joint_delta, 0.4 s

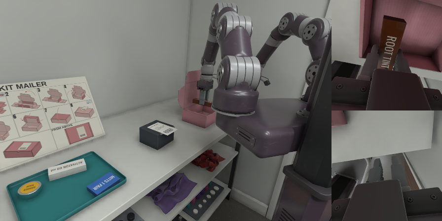R joints 11 29 33 78 9 35 -51, 513 -257 123, 11 7 -99, 54 -84 0, 20. L joints -18 39 15 86 0 41 53, 488 52 128, -1 1 -100, 56 -83 -2, 31. Torso joints 705. Base. Camera -399 552 423, 90 -28 -34, -29 -96 4

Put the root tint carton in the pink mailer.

R500499500501501500499500 L473588475400509530501490 B500500500
